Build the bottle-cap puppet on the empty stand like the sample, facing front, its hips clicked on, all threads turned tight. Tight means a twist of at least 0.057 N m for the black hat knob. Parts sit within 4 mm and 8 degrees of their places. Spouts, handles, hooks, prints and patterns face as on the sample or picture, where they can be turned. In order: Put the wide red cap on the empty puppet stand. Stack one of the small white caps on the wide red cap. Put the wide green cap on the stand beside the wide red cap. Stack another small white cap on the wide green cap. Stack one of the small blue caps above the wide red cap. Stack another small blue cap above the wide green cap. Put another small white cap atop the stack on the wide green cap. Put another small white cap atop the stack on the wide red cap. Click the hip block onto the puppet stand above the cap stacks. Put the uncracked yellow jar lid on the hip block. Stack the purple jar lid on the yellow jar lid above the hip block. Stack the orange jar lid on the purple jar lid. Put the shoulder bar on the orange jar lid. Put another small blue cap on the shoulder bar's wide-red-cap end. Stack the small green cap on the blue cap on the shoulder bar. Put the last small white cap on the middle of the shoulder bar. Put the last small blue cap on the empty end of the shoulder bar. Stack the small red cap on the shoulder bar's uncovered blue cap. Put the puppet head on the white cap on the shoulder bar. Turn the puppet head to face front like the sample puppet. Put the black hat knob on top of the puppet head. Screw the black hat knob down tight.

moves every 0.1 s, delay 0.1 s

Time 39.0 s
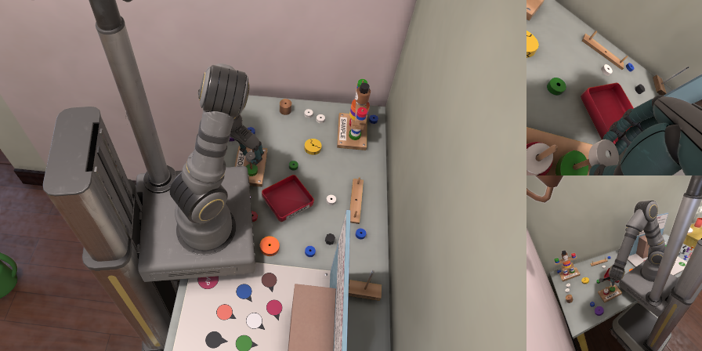C555 R492778459499600499580500440022t513521604i518557605m503556605e483674420

R501519499
R500524499
R501524499
R501520499t500505500i500497500
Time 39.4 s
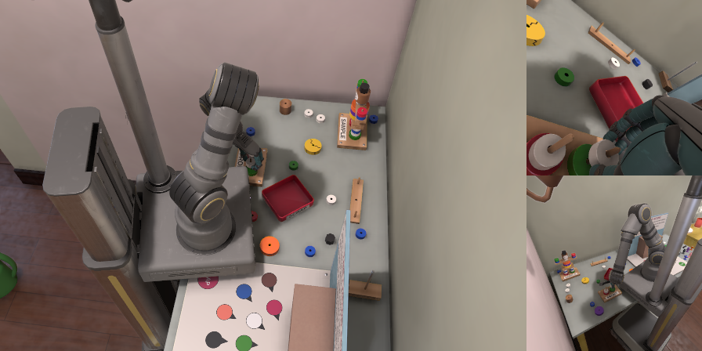C555 R491786459499600499580500440022t513521604i518557605m503556605e487678425

R501512499t500502500i500499500m500499500
Rt500499500i500501500m500501500
Ri500502500m500502500
Rt500498500i500502500m500502500
